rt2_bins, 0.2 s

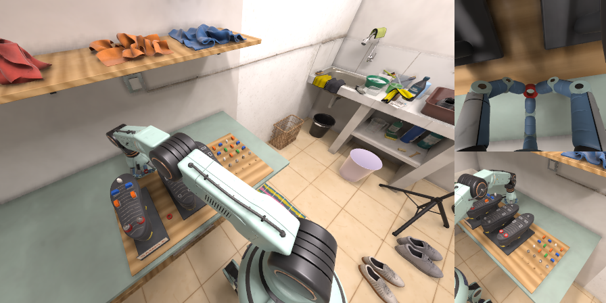R 640 229 58, 0 0 -100, 64 77 0, 19, tips 0 -17 132, 16 9 132, -15 8 132. Base. Camera 35 163 714, 53 -40 -75, -60 -80 0

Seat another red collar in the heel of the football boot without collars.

0 126 127 161 128 128 128 248 128 128 128 128 128 128 128 128 128 128 128 128
